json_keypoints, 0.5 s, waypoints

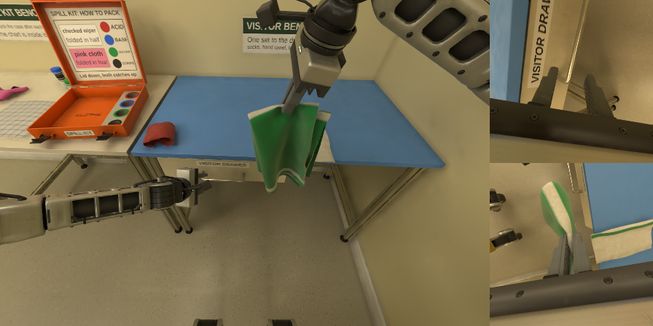R 460 -85 1087, 21 19 -96, 98 -5 21, 7. L 519 143 752, 68 -30 -67, -69 4 -72, 38. Base. Head 0 48. Camera 119 0 1295, 67 0 -74, 0 -100 0
{"right": {"points": [434.3, -108.3, 1201.7, 446.7, -84.3, 1084.0, 473.2, -85.6, 1089.7]}, "left": {"points": [437.1, 178.6, 832.5, 498.7, 144.1, 731.2, 539.0, 142.0, 773.2]}, "base": [0.0, 0.0, 0.000], "head": [0.000, 0.837]}

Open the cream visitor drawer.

{"right": {"points": [434.2, -108.3, 1202.0, 448.1, -84.4, 1084.6, 471.6, -85.4, 1089.6]}, "left": {"points": [453.2, 172.0, 816.7, 514.6, 137.5, 715.3, 555.0, 135.4, 757.2]}}
